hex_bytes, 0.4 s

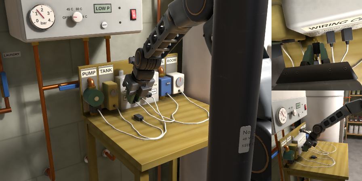R -19 317 944, -29 84 46, 85 0 52, 20. Camera 383, -1 30 96, 100 3 0

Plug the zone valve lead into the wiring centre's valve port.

85E8018468088027E6FEB
